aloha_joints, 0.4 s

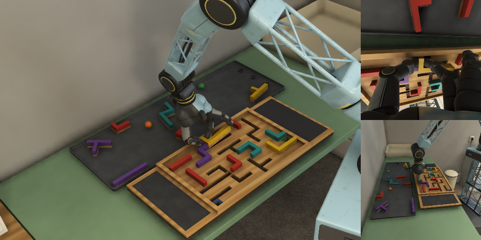R joints -11 47 -25 106 8 38 96, 656 -142 68, -16 -20 -97, -33 -91 25, 9, tips 0 -17 175, 30 106 172, 0 15 178, -30 101 173. Torso joints 548. Base. Camera -22 1083 1231, 42 -67 -61, -88 -48 -7
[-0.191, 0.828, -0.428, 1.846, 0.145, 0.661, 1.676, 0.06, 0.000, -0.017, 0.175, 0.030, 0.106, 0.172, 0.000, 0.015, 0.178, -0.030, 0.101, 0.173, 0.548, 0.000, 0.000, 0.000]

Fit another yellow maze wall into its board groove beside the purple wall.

[-0.045, 0.764, -0.309, 1.918, 0.230, 0.538, 1.541, 0.04, 0.000, -0.017, 0.175, 0.030, 0.106, 0.172, 0.000, 0.015, 0.178, -0.030, 0.100, 0.173, 0.548, 0.000, 0.000, 0.000]
